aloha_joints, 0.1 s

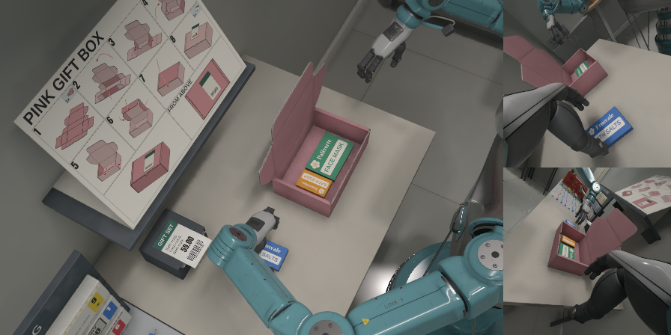R joints 36 48 -13 118 79 -82 -23, 463 -228 149, 5 8 -100, 48 87 10, 69, tips 15 5 124, 21 89 125, 4 89 125. L joints 88 56 -91 81 121 -62 -74, 520 279 74, 0 0 -100, -6 100 0, 78, tips 15 0 125, 21 -93 125, 4 -94 125. Torso joints 240. Base. Camera 218 701 1377, 28 -39 -88, -87 -49 -7
[1.533, 0.984, -1.596, 1.421, 2.112, -1.086, -1.292, 0.82, 0.015, 0.000, 0.125, 0.021, -0.093, 0.125, 0.004, -0.094, 0.125, 0.623, 0.842, -0.230, 2.065, 1.377, -1.426, -0.402, 0.72, 0.015, 0.005, 0.124, 0.021, 0.089, 0.125, 0.004, 0.089, 0.125, 0.240, 0.000, 0.000, 0.000]

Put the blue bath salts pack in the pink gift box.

[1.500, 0.970, -1.595, 1.397, 2.109, -1.066, -1.316, 0.82, 0.015, 0.000, 0.125, 0.021, -0.094, 0.125, 0.004, -0.094, 0.125, 0.624, 0.841, -0.232, 2.063, 1.377, -1.427, -0.402, 0.73, 0.015, 0.004, 0.124, 0.021, 0.089, 0.125, 0.004, 0.090, 0.125, 0.240, 0.000, 0.000, 0.000]
